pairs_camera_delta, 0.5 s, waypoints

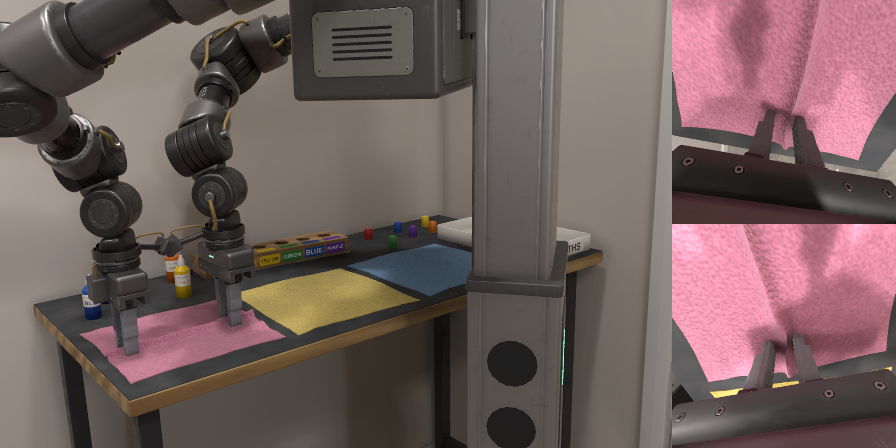R -175 151 1181, 4 97 23, -59 -16 79, 23. L -316 181 1081, 4 97 23, 59 16 -79, 23. Base. Camera 425, -4 -97 -23

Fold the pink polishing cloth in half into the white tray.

R: position x=+0 y=+3 z=+1 rotation rx=+0.1 ry=+0.0 rz=+0.0 grip=-5 | L: position x=+0 y=+3 z=+1 grip=-5 | base forward=+0 left=+0 turn_left=+0.0
